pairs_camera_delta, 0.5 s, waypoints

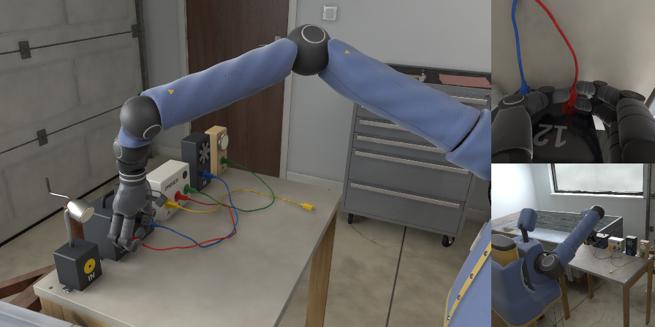R -277 196 1048, -9 89 45, -35 39 -85, 6, tips 0 -16 159, 15 12 159, -15 12 161. Base. Camera 667, 2 -91 -42

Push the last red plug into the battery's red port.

position x=-19 y=-4 z=+8 rotation rx=-0.1 ry=+0.0 rz=-0.1 grip=-6 thumb thumb_x=+0 thumb_y=+22 thumb_z=-14 index index_x=+0 index_y=-16 index_z=-9 middle middle_x=+0 middle_y=-20 middle_z=-12 | base forward=+0 left=+0 turn_left=+0.0
